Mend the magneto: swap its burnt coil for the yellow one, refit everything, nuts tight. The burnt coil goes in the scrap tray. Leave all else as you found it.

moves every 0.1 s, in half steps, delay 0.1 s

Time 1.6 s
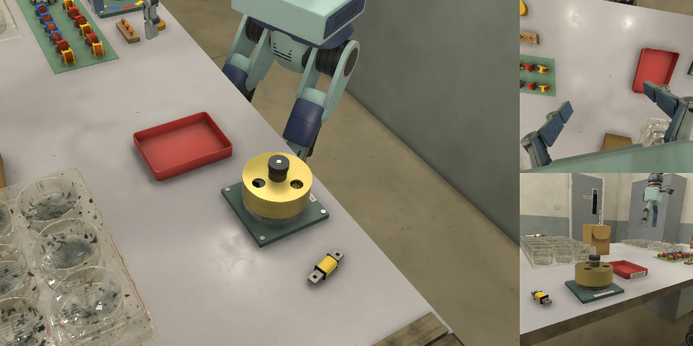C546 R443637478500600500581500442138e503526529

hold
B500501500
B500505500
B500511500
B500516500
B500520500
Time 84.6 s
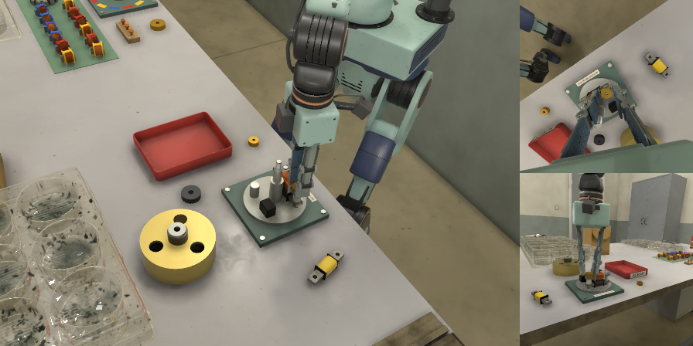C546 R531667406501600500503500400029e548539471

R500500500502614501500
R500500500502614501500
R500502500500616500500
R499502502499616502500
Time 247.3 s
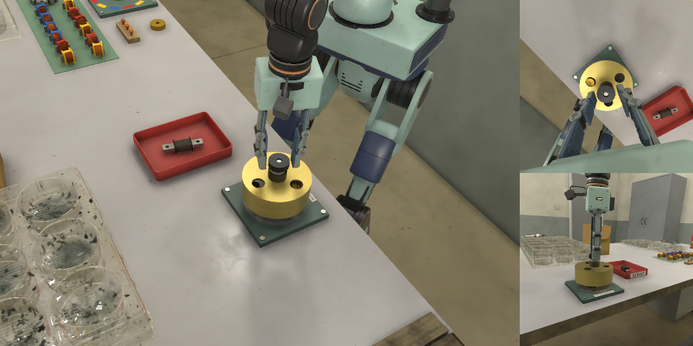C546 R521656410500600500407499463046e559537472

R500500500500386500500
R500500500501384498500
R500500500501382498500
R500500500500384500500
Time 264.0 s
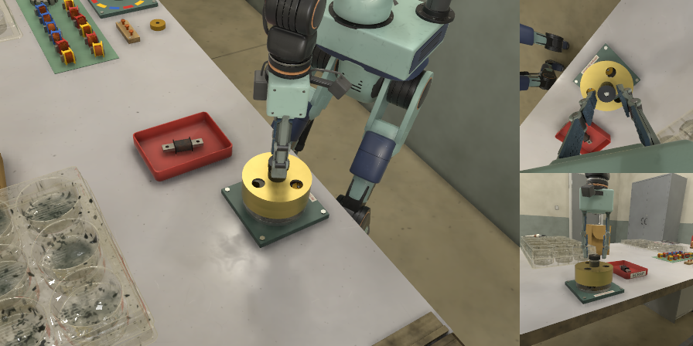C546 R521657410500600500522500402046e550536475

R498500499500384500500
R500500500500384500500
R500500500500384500500
R500500500500384500500
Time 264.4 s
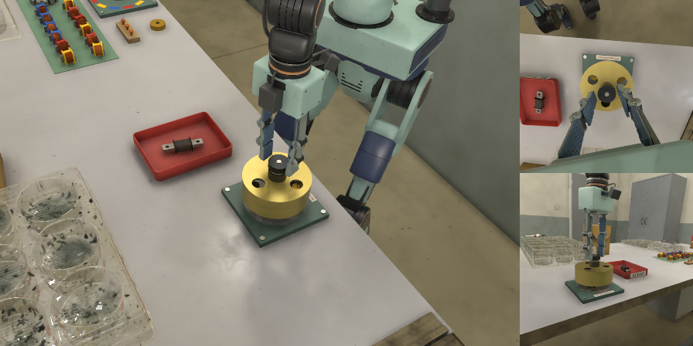C546 R521657410500600500583500445046e546536477

R500500500500384500500
R500500500502386501500e466506512
R500500500502384501500
R500500500501384498500
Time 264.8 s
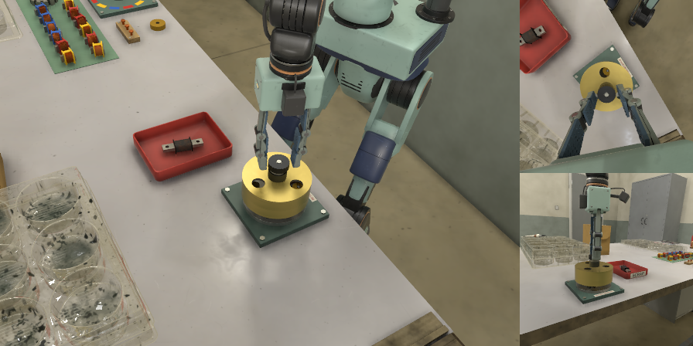C546 R521656410499600500596501528046e540536480

R502500501501382498500
R500500500500384500500
R500502500500386500500
R500502500500384500500
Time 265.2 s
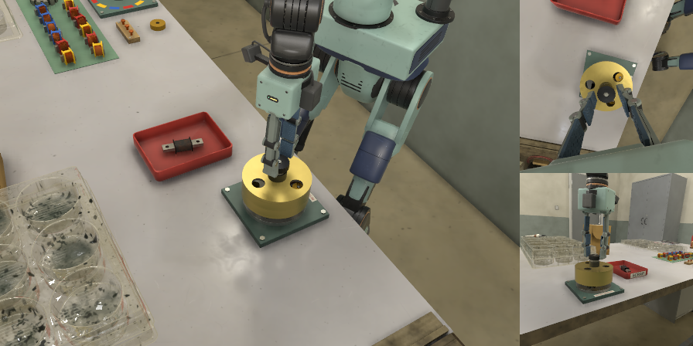C546 R521656410500600500539500592046e533538482

R500500500500384500500
R500500500502386501500
R500502500502384501500
R500502500501384498500
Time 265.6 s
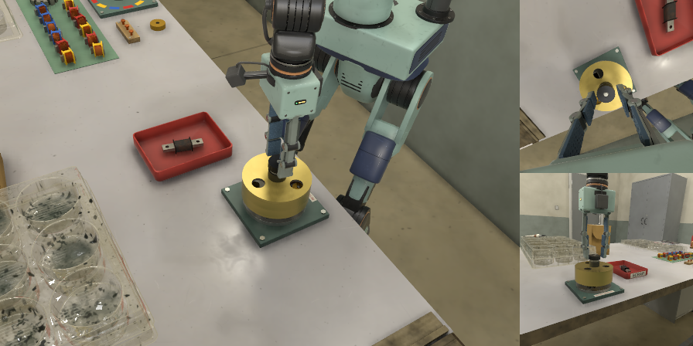C546 R521657410499600500445500584046e525541485

R499502502501384498500
R500500500500384500500
R500500500500410500479
R500500500500458500500
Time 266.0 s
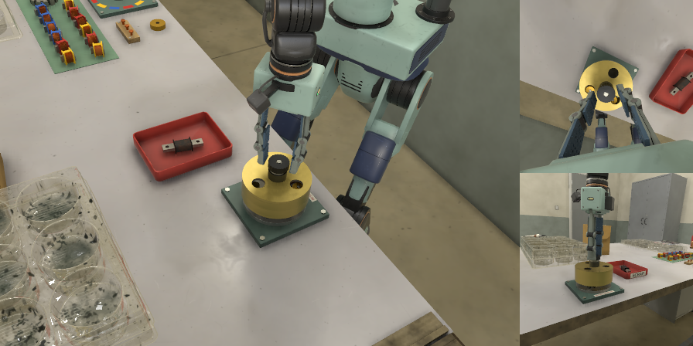C546 R521657410500600500403500524046e519544487

hold
hold
hold
hold
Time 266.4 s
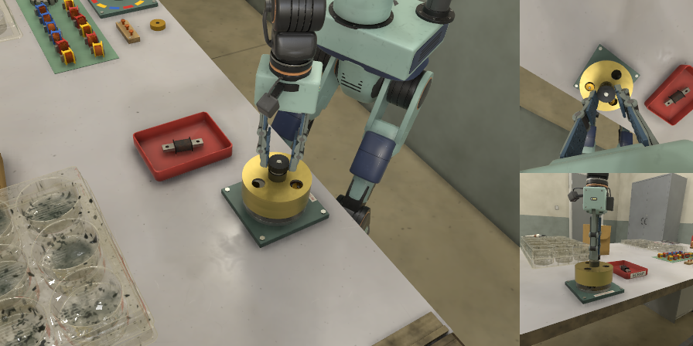C546 R521657410500600500401500514037e517545488

hold
hold
R500500500500548500500
R500500500500596500500
R500500500500612500500
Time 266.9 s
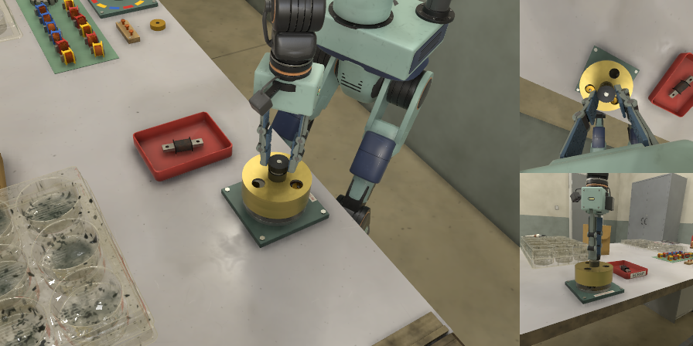C546 R521657410500600500412500548037e520543486

R500500500500614500500
R498500501500616500500
R498500501499614502500
R498500501499614502500
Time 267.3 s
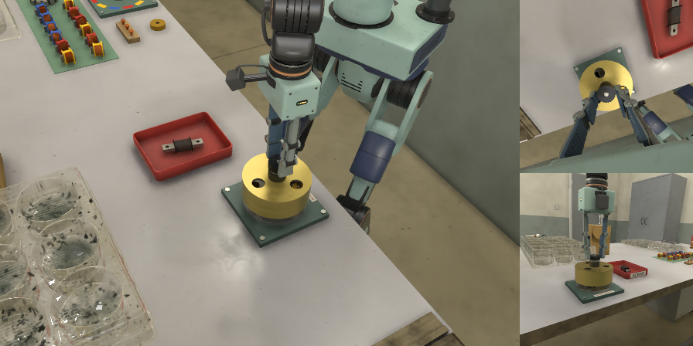C546 R521657410500600500468500595037e526540484

R498500501499616502500
R498500501499616502500
R498500501499614502500
R499500502499614502500
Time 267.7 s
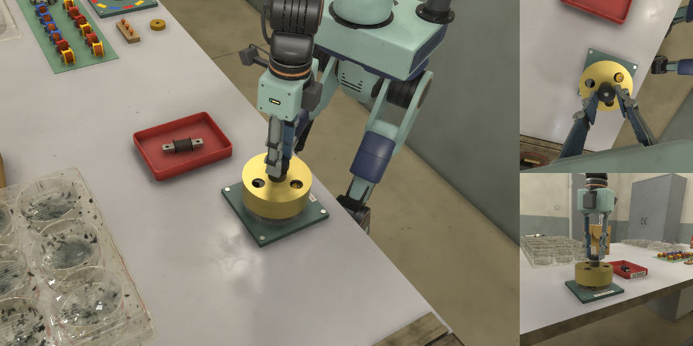C546 R521657410500600500561500579037e535538481

R499500502499614502500
R499500504499616502500
R499500504499614502500
R499500504499616502500
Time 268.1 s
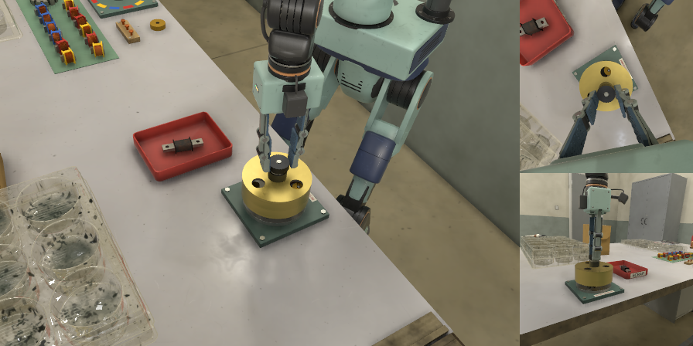C546 R521657410501600499600499505037e541536479

R499500502502612501500
R499500502502614501500
R499500502502616501500
R501500502501616502500
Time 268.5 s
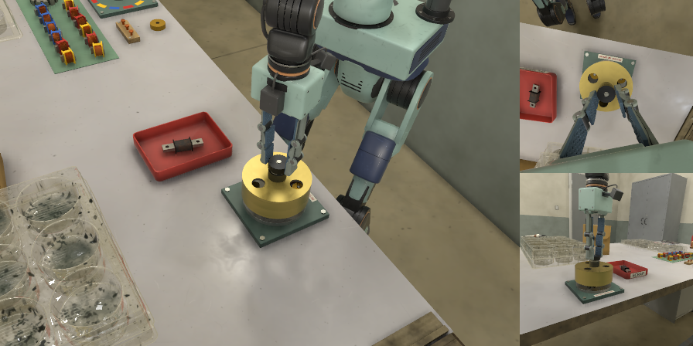C546 R521657410501600500569499428037e546536477

R501500502502616501500
R501500502502614501500
R501500502502614501500
R501500502502614501500
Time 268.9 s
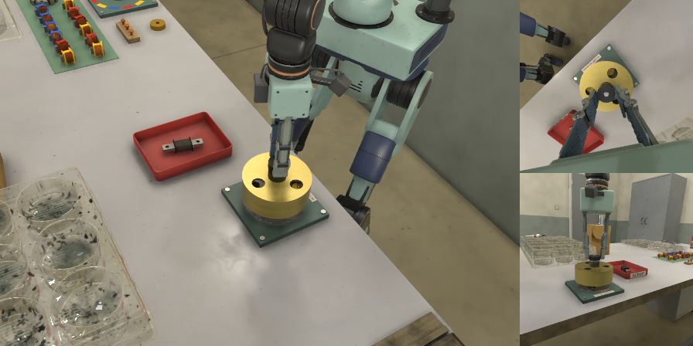C546 R521657410500600499491499400037e552536475

R501500502502616501500
R502500501502614501500
R500500500500616500500
R500500500500616500500
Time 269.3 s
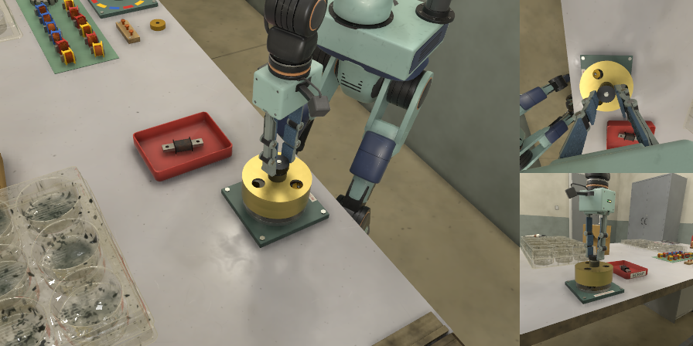C546 R521657410500600499418499442037e558537472

R500500500500618500500
R500500500500616500500
R500502500501608498500
R500502500500570500500
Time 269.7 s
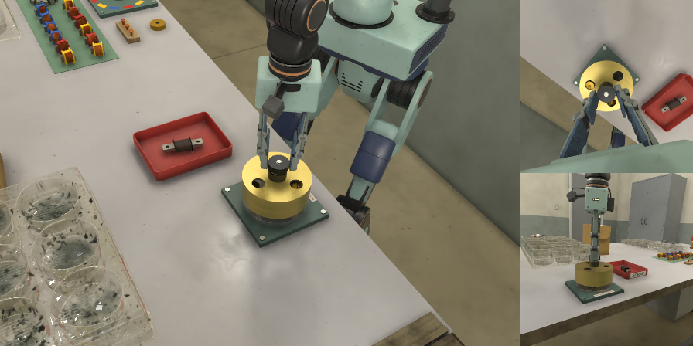C546 R521657410500600500401500514037e563538470

R500500500500526500500
hold
hold
R500500500500502500510
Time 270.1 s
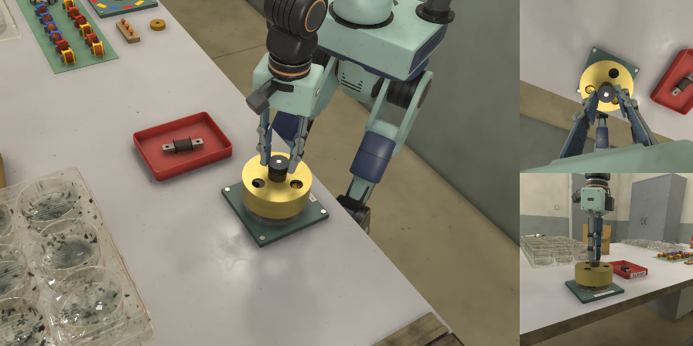C546 R521657410500600500405500533037e565539469

R500500500500502500509
hold
hold
hold
hold
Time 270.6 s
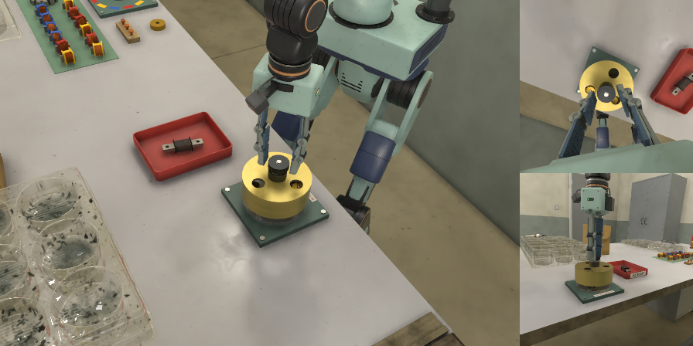C546 R521657410500600500406500533046e565539469

R500474500500500500534
R500446500
R499422502
R499414502
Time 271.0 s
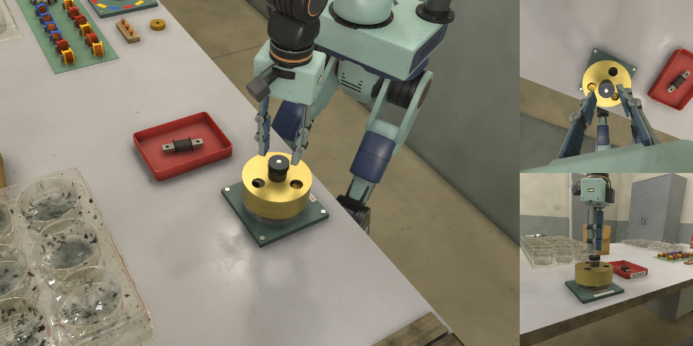C546 R521649410500600499406500533046e566537471

R500426500
R500446500
R500474500
R500492500
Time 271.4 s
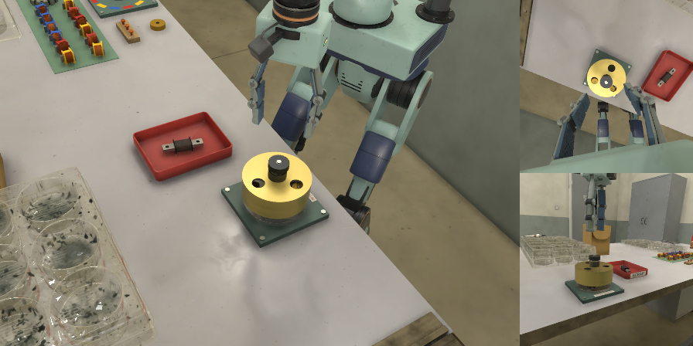C546 R521635410500600499406500533080e567532478

hold
hold
hold
hold
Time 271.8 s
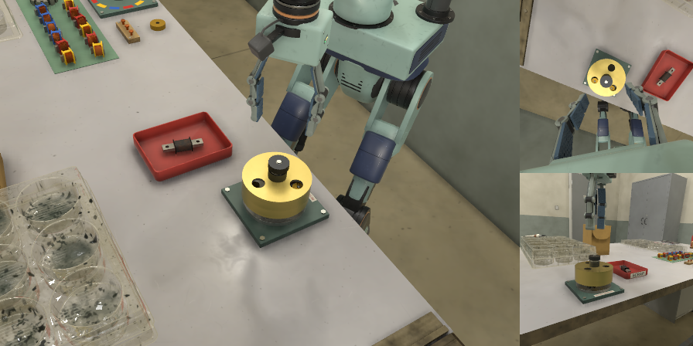C546 R521635410500600500406500533080e567532478

hold
hold
hold
hold
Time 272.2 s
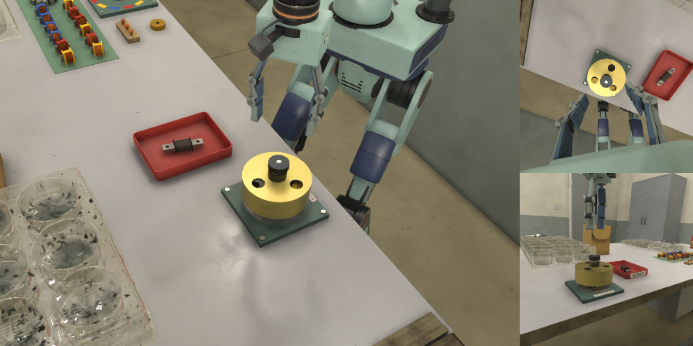C546 R521635410500600500406500533080e566532478

done
